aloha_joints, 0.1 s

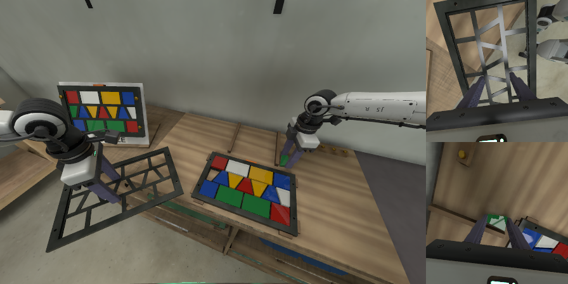R joints 104 47 -123 88 -79 68 132, 506 -303 32, 0 0 -100, -100 9 0, 53. L joints 108 72 -112 126 -88 83 -11, 356 303 88, 0 0 -100, -91 -43 0, 71. Torso joints 380. Base. Head 0 46. Camera 151 0 500, 70 0 -72, 0 -100 0
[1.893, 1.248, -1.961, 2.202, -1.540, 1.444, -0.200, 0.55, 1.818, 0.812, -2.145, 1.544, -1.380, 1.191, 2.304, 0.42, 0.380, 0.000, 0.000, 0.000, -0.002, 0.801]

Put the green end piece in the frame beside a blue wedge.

[1.895, 1.251, -1.960, 2.204, -1.538, 1.445, -0.201, 0.44, 1.857, 0.822, -2.130, 1.563, -1.365, 1.235, 2.293, 0.31, 0.380, 0.000, 0.000, 0.000, -0.001, 0.800]
